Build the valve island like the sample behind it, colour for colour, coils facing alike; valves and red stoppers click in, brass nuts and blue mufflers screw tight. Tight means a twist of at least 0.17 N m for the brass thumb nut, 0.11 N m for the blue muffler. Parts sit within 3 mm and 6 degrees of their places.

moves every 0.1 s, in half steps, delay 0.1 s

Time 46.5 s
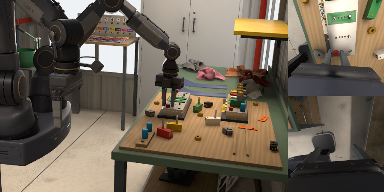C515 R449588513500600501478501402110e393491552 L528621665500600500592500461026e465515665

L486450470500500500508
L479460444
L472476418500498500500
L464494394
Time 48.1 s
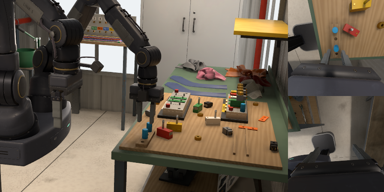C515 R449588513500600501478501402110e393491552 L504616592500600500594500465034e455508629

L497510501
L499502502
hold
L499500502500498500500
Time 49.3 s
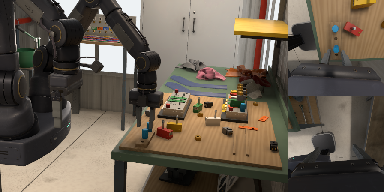C515 R449588513500600501478501402110e393491552 L504620592500600500594500465034e456510628

hold
hold
L501506503
L502514505
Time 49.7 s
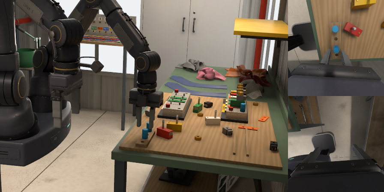C515 R449588513500600501478501402110e393491552 L504620592500600500594500465034e457510629

L500524504
L499530502
L497526501
L497514501
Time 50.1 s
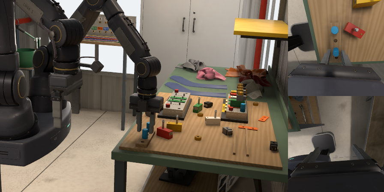C515 R449588513500600501478501402110e393491552 L504625592500600500594500465034e459512628

hold
L499500502
L499500502500500500479
hold
hold
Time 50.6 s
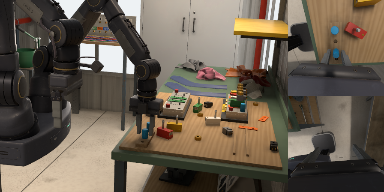C515 R449588513500600501478501402110e393491552 L504626592500600500594500465034e460513627

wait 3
L497498501500500500493
L497498501500500500504
hold
hold
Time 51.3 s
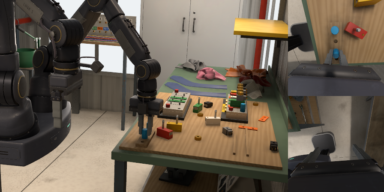C515 R449588513500600501478501402110e393491552 L504626592500600500594500465019e460513627

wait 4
L499488502
L499474502
L501452507500498500500
L505440516500494500500
L517444533500484500500
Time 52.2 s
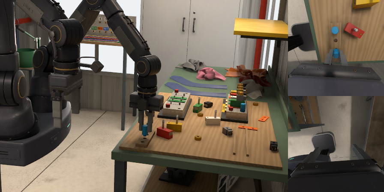C515 R449588513500600501478501402110e393491552 L504622593500600500594500466019e458511629

L527460554500474500500
L540476581500462500500
L550486601500452500500
L558492615500446500500
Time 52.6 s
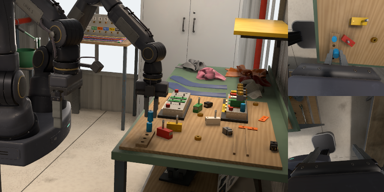C515 R449588513500600501478501402110e393491552 L510612603500600500599500483019e455507635

L562494621500444500500
L564494626500440500500
L562492626501440498500
L561492623501442498500
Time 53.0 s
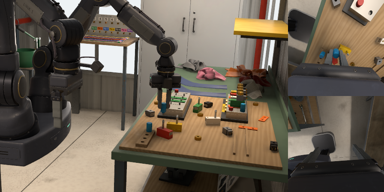C515 R449588513500600501478501402110e393491552 L523611628499600500597501524019e459509643

L558492617501446498500
L550494601500452500500
L542496584500460500500
L528510559501472498500
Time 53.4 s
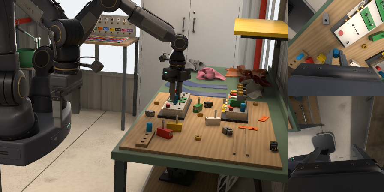C515 R449588513500600501478501402110e393491552 L535610652500600500580500559019e466514649

L519522539501482498500
L510528521501490498500
L503524508
L497514501
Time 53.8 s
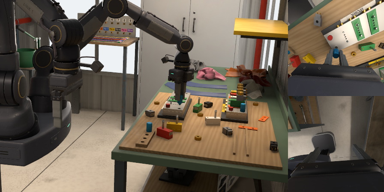C515 R449588513500600501478501402110e393491552 L540614662500600500570500571019e470519652

L496504498500500500500
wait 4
L498498499
hold
hold
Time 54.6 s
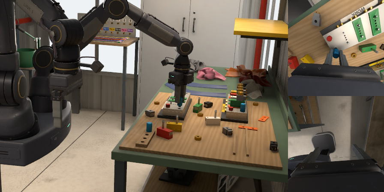C515 R449588513500600501478501402110e393491552 L540616662500600500570500571019e471520652

hold
L498500499
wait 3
L497500501
L497504501
L497506501
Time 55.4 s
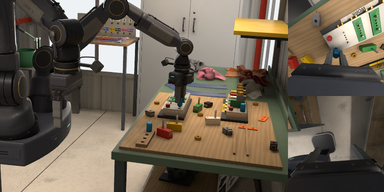C515 R449588513500600501478501402110e393491552 L540616661500600500570500571019e471520652

L498508499
L498508499
L497506501500504500500
L497506501500522500500
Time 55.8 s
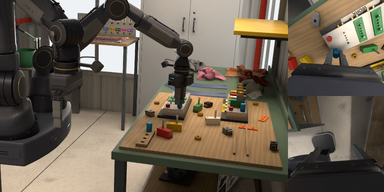C515 R449588513500600501478501402110e393491552 L540618661500600500570500571019e472520652

L497506501500548500500
L497506501500580500500e500502531
L498502499500606500500
L498502499500620500500
